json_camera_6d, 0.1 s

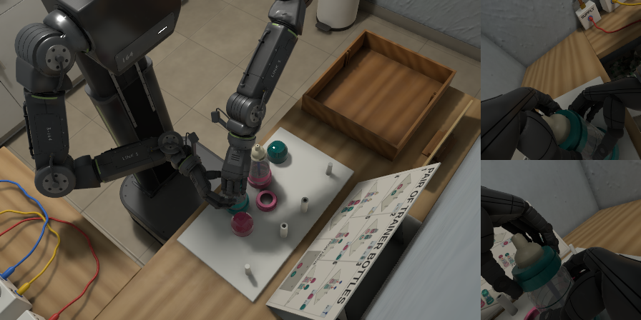R -19 78 1114, 96 21 20, -8 85 -51, 51, tips 13 8 105, 18 71 105, 3 72 106, -10 71 103, -23 67 92. L -18 53 1073, 7 52 85, 32 -82 47, 52, tips 13 -8 104, 17 -73 105, 3 -73 105, -11 -66 102, -23 -68 92. Base. Camera 1074, -6 -52 -85
{"right": {"position": [-0.019, 0.078, 1.114], "rotation": [0.279, -0.476, -0.834, -0.080, 0.854, -0.514], "gripper": 0.051, "thumb": [0.013, 0.008, 0.105], "index": [0.018, 0.071, 0.105], "middle": [0.003, 0.072, 0.106], "ring": [-0.010, 0.071, 0.103], "little": [-0.023, 0.067, 0.092]}, "left": {"position": [-0.018, 0.053, 1.073], "rotation": [-0.946, -0.238, 0.220, 0.316, -0.823, 0.472], "gripper": 0.052, "thumb": [0.013, -0.008, 0.104], "index": [0.017, -0.073, 0.105], "middle": [0.003, -0.073, 0.105], "ring": [-0.011, -0.066, 0.102], "little": [-0.023, -0.068, 0.092]}, "base": [0.000, 0.000, 0.000]}

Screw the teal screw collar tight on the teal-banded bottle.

{"right": {"position": [-0.019, 0.078, 1.114], "rotation": [0.278, -0.475, -0.835, -0.080, 0.855, -0.513], "gripper": 0.036, "thumb": [0.016, 0.049, 0.092], "index": [0.018, 0.047, 0.100], "middle": [0.004, 0.059, 0.103], "ring": [-0.009, 0.065, 0.102], "little": [-0.023, 0.067, 0.092]}, "left": {"position": [-0.017, 0.053, 1.073], "rotation": [-0.827, -0.450, 0.338, 0.559, -0.727, 0.398], "gripper": 0.038, "thumb": [0.014, -0.025, 0.102], "index": [0.017, -0.060, 0.104], "middle": [0.004, -0.067, 0.104], "ring": [-0.011, -0.066, 0.102], "little": [-0.023, -0.067, 0.092]}, "base": [0.000, 0.000, 0.000]}
